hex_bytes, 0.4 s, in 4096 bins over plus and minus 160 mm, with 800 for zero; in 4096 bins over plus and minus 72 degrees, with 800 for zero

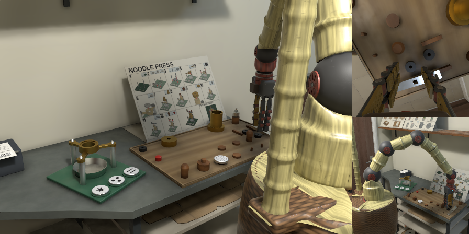R 326 507 1275, 0 100 -1, -29 1 96, 46. Base. Camera 1372, 0 35 94, 100 -1 0

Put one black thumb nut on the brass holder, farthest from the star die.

804806966800800800A6A800800800
